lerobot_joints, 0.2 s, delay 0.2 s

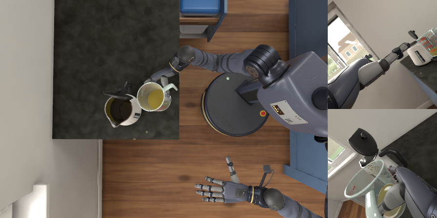R joints 3 18 50 134 51 -86 72, 446 -425 163, 75 59 -30, 54 -81 -25, 96, tips 12 -13 122, 22 109 120, 3 107 122, -16 102 120, -32 92 107. L joints 85 42 -74 120 51 -37 43, 523 -29 256, 37 -49 -79, -48 63 -62, 46, tips 114 -52 58, 21 -74 125, 5 -153 102, -18 -145 97, -39 -126 81. Torso joints 711. Camera 476 -344 1181, -1 -2 -100, -71 70 0
{"right_j1.pos": 2.5, "right_j2.pos": 17.8, "right_j3.pos": 50.3, "right_j4.pos": 133.5, "right_j5.pos": 50.6, "right_j6.pos": -86.0, "right_j7.pos": 72.4, "right_grip.pos": 100, "right_thumb_x.pos": 11.6, "right_thumb_y.pos": -13.4, "right_thumb_z.pos": 122.2, "right_index_x.pos": 22.0, "right_index_y.pos": 108.8, "right_index_z.pos": 120.2, "right_middle_x.pos": 2.8, "right_middle_y.pos": 107.1, "right_middle_z.pos": 122.5, "right_ring_x.pos": -15.5, "right_ring_y.pos": 102.4, "right_ring_z.pos": 119.9, "right_little_x.pos": -32.1, "right_little_y.pos": 92.5, "right_little_z.pos": 107.4, "left_j1.pos": 85.4, "left_j2.pos": 42.3, "left_j3.pos": -74.3, "left_j4.pos": 119.8, "left_j5.pos": 51.1, "left_j6.pos": -36.6, "left_j7.pos": 42.8, "left_grip.pos": 48, "left_thumb_x.pos": 113.9, "left_thumb_y.pos": -52.0, "left_thumb_z.pos": 57.7, "left_index_x.pos": 21.2, "left_index_y.pos": -73.5, "left_index_z.pos": 125.4, "left_middle_x.pos": 4.5, "left_middle_y.pos": -153.4, "left_middle_z.pos": 101.7, "left_ring_x.pos": -17.6, "left_ring_y.pos": -144.7, "left_ring_z.pos": 97.4, "left_little_x.pos": -39.2, "left_little_y.pos": -126.2, "left_little_z.pos": 81.2, "t1.pos": 711.2}

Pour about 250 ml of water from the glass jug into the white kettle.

{"right_j1.pos": -2.7, "right_j2.pos": 20.4, "right_j3.pos": 64.6, "right_j4.pos": 123.6, "right_j5.pos": 63.5, "right_j6.pos": -82.4, "right_j7.pos": 57.5, "right_grip.pos": 95, "right_thumb_x.pos": 10.7, "right_thumb_y.pos": 14.3, "right_thumb_z.pos": 127.8, "right_index_x.pos": 22.8, "right_index_y.pos": 96.2, "right_index_z.pos": 123.3, "right_middle_x.pos": 3.3, "right_middle_y.pos": 97.4, "right_middle_z.pos": 123.2, "right_ring_x.pos": -14.4, "right_ring_y.pos": 91.7, "right_ring_z.pos": 121.6, "right_little_x.pos": -29.6, "right_little_y.pos": 86.5, "right_little_z.pos": 109.0, "left_j1.pos": 85.4, "left_j2.pos": 42.4, "left_j3.pos": -74.3, "left_j4.pos": 119.9, "left_j5.pos": 51.0, "left_j6.pos": -36.6, "left_j7.pos": 42.9, "left_grip.pos": 48, "left_thumb_x.pos": 114.0, "left_thumb_y.pos": -52.7, "left_thumb_z.pos": 57.6, "left_index_x.pos": 21.3, "left_index_y.pos": -73.4, "left_index_z.pos": 125.3, "left_middle_x.pos": 4.4, "left_middle_y.pos": -153.3, "left_middle_z.pos": 101.9, "left_ring_x.pos": -18.0, "left_ring_y.pos": -144.7, "left_ring_z.pos": 97.8, "left_little_x.pos": -39.3, "left_little_y.pos": -126.3, "left_little_z.pos": 81.2, "t1.pos": 711.4}
